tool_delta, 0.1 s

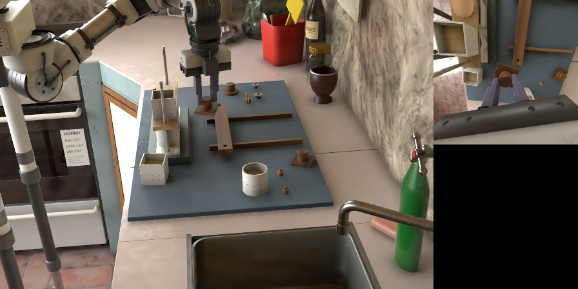R -57 575 1301, -4 100 6, 94 2 34, 27. Base. Camera 767, -3 48 88, 100 6 0

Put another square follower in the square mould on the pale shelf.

R535495479501502491492 B500500500
